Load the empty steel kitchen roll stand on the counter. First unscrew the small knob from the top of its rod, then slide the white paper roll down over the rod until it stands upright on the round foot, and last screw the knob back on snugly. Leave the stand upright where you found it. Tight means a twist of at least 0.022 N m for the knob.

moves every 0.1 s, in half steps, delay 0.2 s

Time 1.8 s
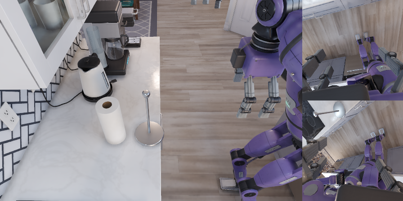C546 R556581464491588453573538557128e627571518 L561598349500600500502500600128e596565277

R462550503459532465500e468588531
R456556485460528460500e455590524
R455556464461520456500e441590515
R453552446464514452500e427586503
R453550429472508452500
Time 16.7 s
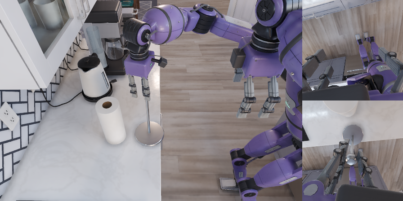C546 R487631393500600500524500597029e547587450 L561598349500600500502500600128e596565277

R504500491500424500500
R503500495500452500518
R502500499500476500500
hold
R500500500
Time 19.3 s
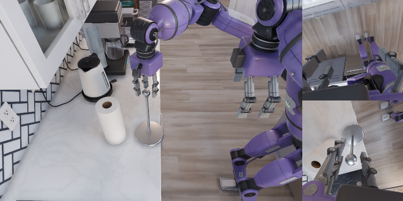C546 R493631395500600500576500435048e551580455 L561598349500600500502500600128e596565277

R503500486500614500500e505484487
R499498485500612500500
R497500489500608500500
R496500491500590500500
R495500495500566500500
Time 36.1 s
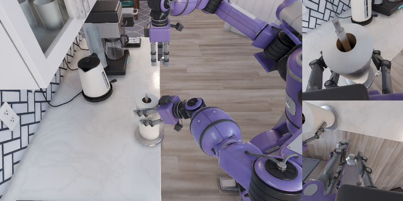C546 R505624437500600500505500600029e565585492 L489660393426549545552500585084e561602290

L500500500500500500539
hold
hold
hold
L500500500500500498500e502524492
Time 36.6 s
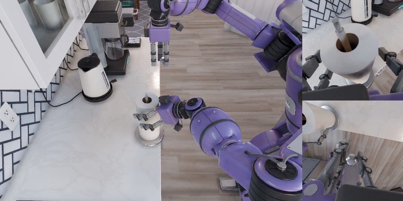C546 R505624437500600500505500600029e565585492 L489660393426549545552500585128e561602290

Le503550486
Le506562485
Le505566489
Le507568489
Le505570495
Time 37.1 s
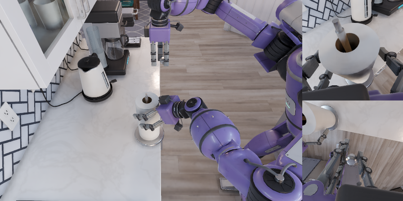C546 R505624437500600500505500600029e565584492 L489660393426550545552500585128e561611287

Le506568499
Le508576502
Le509578506
Le510578511
L500500502e510580517
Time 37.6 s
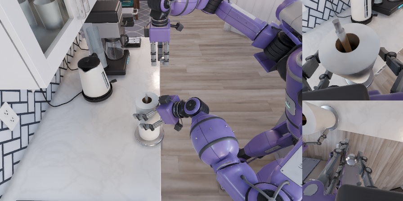C546 R505624437500600500505500600029e565585492 L489659393426550545552500585128e563629286

Le513584522
Le514586528
Le515582532
L508496494e514554518
L520488486e514518495
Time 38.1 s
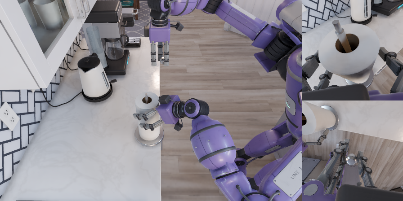C546 R505624437500600500505500600029e565585492 L489659393426550545552500585128e566651291

L539476474
R500498498 L554464466
R495498486500494500500 L564458458
R489500469500486500500 L569458451
R479498443502478500500 L566464438
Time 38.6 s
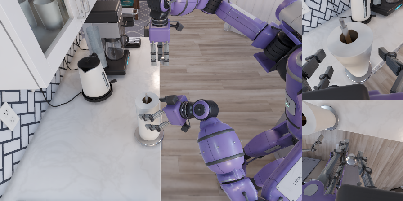C546 R505624437500600500505500600029e565585492 L497654388426550545552500586128e571656287

R468496420502470500500 L559474428e569460428
R463496405500466500500 L553482424
R462496400500466502500 L548486427
R460494400500468502500 L538488445
R460496400500468502500 L525492463
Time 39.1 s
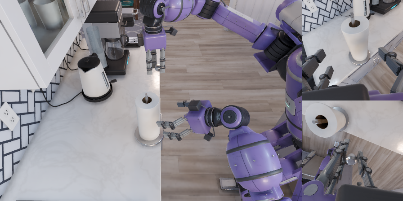C546 R498624420501600500482500598029e556585477 L514646371426550545552500586128e588645269

R463498407499472504500e479492400 L513496480
R467500416499478504500
R476508445500488502500
R488522474500496502500
R495522495
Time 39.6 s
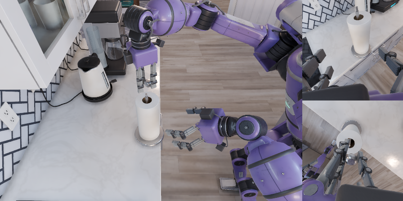C546 R489623394501600500456500590029e548584449 L520644362426550545552500585128e600637260

R500518502
R500510500
L500500498
hold
hold
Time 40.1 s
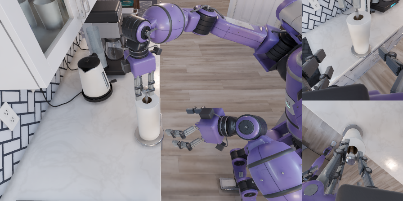C546 R487628391500600500455500589029e547586446 L520644362426550545552500585128e600637261

R501502502
R502504500
R500506500
R500506500
R500508500
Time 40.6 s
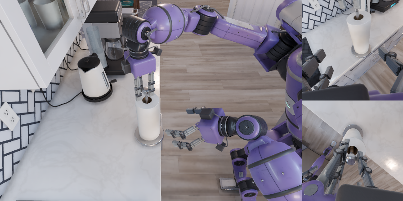C546 R487628391500600500455500589029e547587446 L520644362426550545552500585128e600637260

R500506500
hold
R500500500
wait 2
R500504500
R500506500
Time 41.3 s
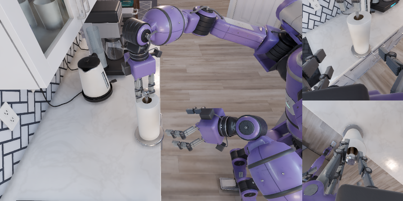C546 R487630391500600500455500589029e547588447 L520644362426550545552500585128e600637260

R500506500
R500502502500504500500
R499504504500524500500
R499504506500550500500
R498504510500578500500
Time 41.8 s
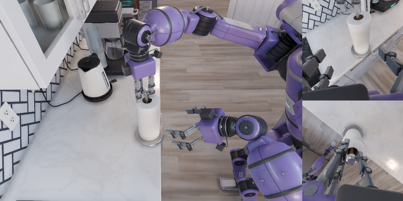C546 R487631391500600500458500591029e547588447 L520644361426550545552500585128e600637260

R499502514500602500500
R503502515500612500500
R505502514500612500500
R507502512500610500500
R510502511500610500500e504486515
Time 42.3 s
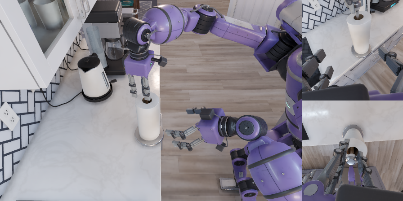C546 R487631394500600500541500591029e547587449 L520644361426550545552500585128e601637260

R512502509500610498500e506486516
R513502505500612500500e506488516
R516502504500612500500e507486514 Le500500500
R515502499500610498500e508486508
R515502497500610498500e509484506
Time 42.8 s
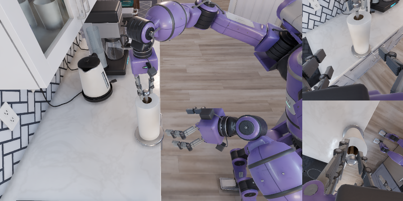C546 R490631396500600500600500508029e549584454 L520644362426550545552500585128e601637260

R514502493500612500500e505486503
R511502490500612500500e503488497
R509502488500612498500e504486491
R507502487500610500500e504484491 L500500500
R503502486500610500500e505484489
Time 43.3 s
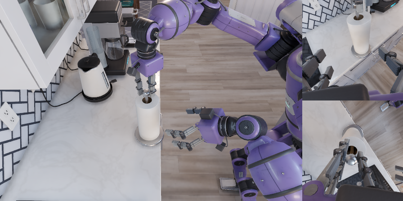C546 R493631394500600500556500417029e551580455 L520644362426550545552500585128e600637260

R501502486500612500500e504486484
R497502485500612500500e503486480
R495502486500610500500
R493502488500610500500
R490502489500612500500
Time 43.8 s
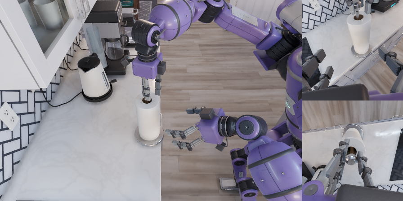C546 R493631391500600500454500411029e552576451 L520644362426550545552500585128e600637260

R487502493500612500500
R487502495500612500500
R486502499500608500500
R489502502500588500500
R491502502500564500500
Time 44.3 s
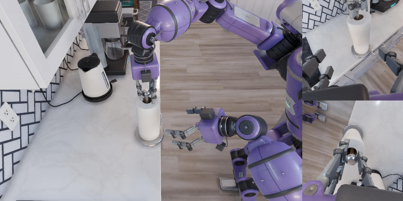C546 R490631389500600500400500497029e552573446 L520644362426550545552500585128e600637260

R496500501500534500500
hold
R500500500500502500500
hold
hold
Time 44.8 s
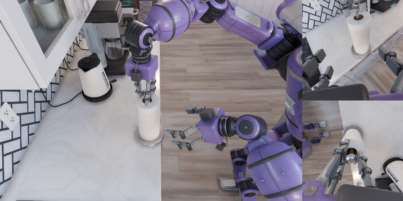C546 R489631389500600500407500536029e553572444 L520644362426550545552500585128e600637260

R500502500500500500519
hold
hold
hold
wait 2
R500498500500496500500
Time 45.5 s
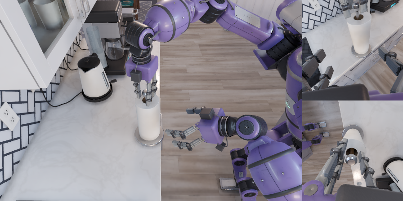C546 R489632389500600500407500536046e553572444 L520644362426550545552500585128e600637260

R502498500500476500500e502498500
R504500499500450500500
R509500498500422500500
R512498501500402500500
R514500503500394500500
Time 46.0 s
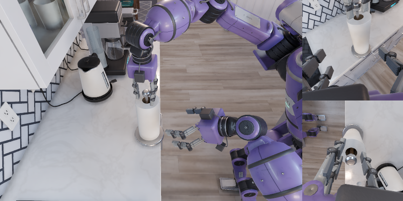C546 R490632389500600500400500510048e553572444 L520644362426550545552500585128e600637260

R511502505498392500500
R509502506498392500500
R508500508500392500500e498506516
R507500512500392500500
R503500513500392500500
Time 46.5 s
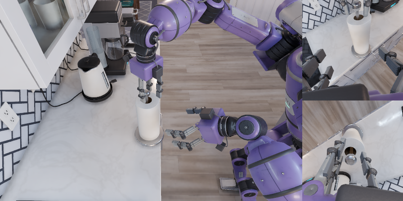C546 R493632390500600499439500421048e552576450 L520644362426550545552500585128e600637260

R501502513500392500500
R499502512500392500500
R497500512500392500500
R493500511500392500500
R492500508500392500500e494510499
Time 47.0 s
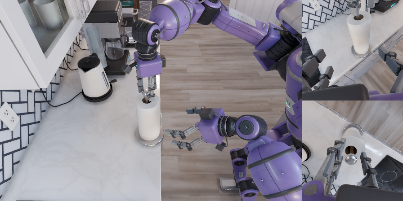C546 R493632393500600500537500407048e551579454 L520644362426550545552500585128e600637260

R490502506500392500500e497506497
R488500505500392500500e497510497
R487500503502392500500
R488500499502392500500
R488500497500392500500
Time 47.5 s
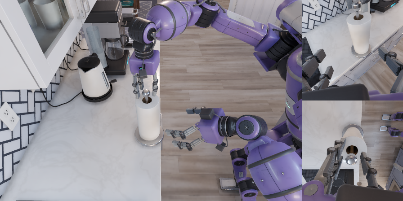C546 R491631395500600499599500485048e550582455 L520644362426550545552500585128e600637260

R489500495500392500500
R489500493500392500500
R492502490500392500500
R493502488500392502500
R495500488500392502500
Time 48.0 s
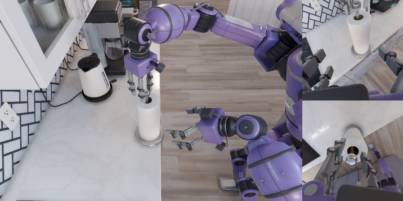C546 R488631394501600500564500577048e548586451 L520644362426550545552500585128e600637260

R498498489500396500500
R500500490500414500500
R502500492500436500500
R501500496500466500500
hold
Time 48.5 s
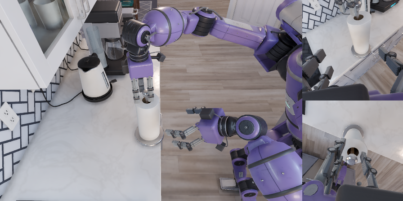C546 R487631391501600499478501597048e547589448 L520644362426550545552500585128e600637260

hold
R500500502
R501500504502500500479
hold
R500500500
hold
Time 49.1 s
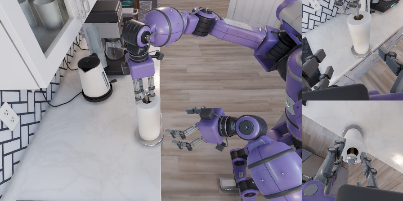C546 R487631391500600500468500595048e546589448 L520644362426550545552500585128e600637260

hold
hold
R500500500498500500494
hold
R500500500500504500500
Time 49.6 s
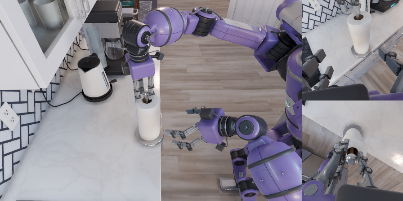C546 R487631391500600500468500595030e546589447 L520644362426550545552500585128e600637260

R500500502500524500500e505492505
R499500506500550500500
R500500508500578500500
R502500511500600500500
R503500511500608500500
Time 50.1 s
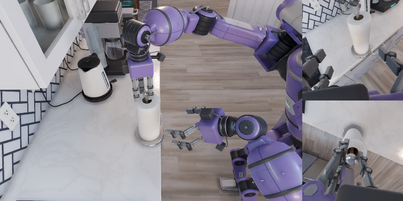C546 R487631392500600500487500599030e547588448 L520644362426550545552500585128e600637260

R505500512500610500500
R508500510500610500500
R510500509500610498500
R511500505500610498500e505484512
R512500503500610500500e508484510
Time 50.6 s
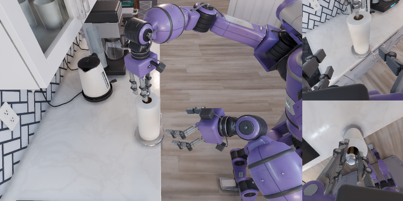C546 R488632395500600500577500564030e548586452 L520644362426550545552500585128e600637260

R512500501500610500500e504486507
R513500499500610498500e505486503
R512500495500610498500e509484504
R510500492500610500500
R508500492500610500500
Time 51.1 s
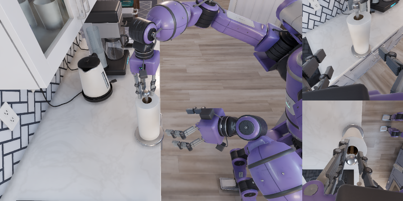C546 R491632395500600500594500465030e550582455 L520644362426550545552500585128e600637260

R507500489500610500500
R505500489500610500500
R503502488500612500500
R499502487500612500500e505480481
R497500489500610498500
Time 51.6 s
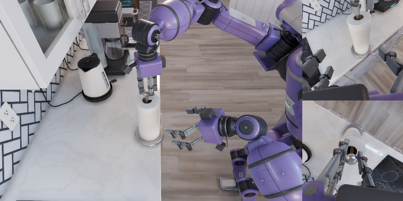C546 R494632393500600500516500401030e551579454 L520644362426550545552500585128e600637260

R495502488500610500500
R492502492500610500500
R489500493500610500500
R489500495500610500500
R488500497500610500500
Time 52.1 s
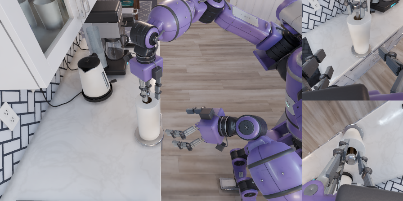C546 R492632390500600500422500438030e552575449 L520644362426550545552500585128e600637260

R487500501500606500500
R491502502502588500500
R493500502502564500500
R498500501500534500500
hold
